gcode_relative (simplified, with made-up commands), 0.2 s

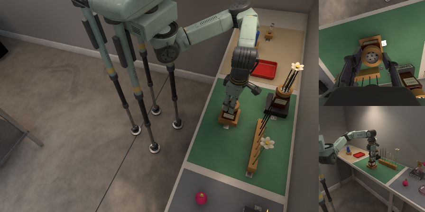R 618 -34 108, 0 0 -100, -10 99 0, 54. Base. Camera 830 -571 868, -47 36 -81, 73 68 -12

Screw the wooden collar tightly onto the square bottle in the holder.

G91 G1 X-0.5 Y-0.2 Z-0.2 A0.0 B0.1 C-23.0 S45.4
